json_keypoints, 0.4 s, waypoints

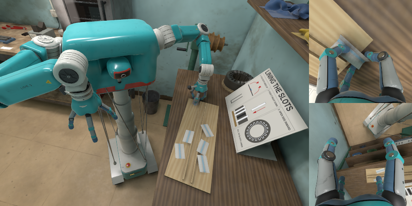R 401 -124 1185, 0 0 -100, 0 100 0, 126, tips 0 -73 123, 72 0 123, 0 72 123, -72 0 123. L 158 487 920, 4 -3 -100, -67 -75 0, 28, tips 0 22 123, 41 0 122, 0 -20 124, -98 0 106. Base. Camera 767 -35 1605, -66 24 -71, 31 95 3
{"right": {"points": [401.1, -123.9, 1304.7, 400.8, -197.2, 1184.9, 400.8, -51.1, 1184.5], "thumb": [0.0, -72.6, 123.2], "index": [72.4, 0.0, 123.3], "middle": [0.0, 72.4, 123.3], "ring": [-72.4, 0.0, 123.3]}, "left": {"points": [153.2, 490.4, 1039.6, 141.5, 468.6, 919.7, 173.6, 504.5, 919.7], "thumb": [0.0, 22.1, 123.1], "index": [40.9, 0.0, 122.0], "middle": [0.0, -19.5, 124.0], "ring": [-98.5, 0.0, 106.3]}, "base": [0.0, 0.0, 0.000]}

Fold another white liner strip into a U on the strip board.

{"right": {"points": [401.4, -123.6, 1304.7, 401.0, -197.0, 1184.9, 400.9, -50.9, 1184.5], "thumb": [0.0, -72.5, 123.2], "index": [72.3, 0.0, 123.3], "middle": [0.0, 72.3, 123.3], "ring": [-72.3, 0.0, 123.3]}, "left": {"points": [169.5, 476.0, 1044.4, 140.8, 469.7, 925.7, 171.9, 505.1, 925.6], "thumb": [0.0, 22.2, 123.6], "index": [41.0, 1.0, 123.0], "middle": [0.0, -18.0, 123.2], "ring": [-97.8, 0.0, 106.0]}}
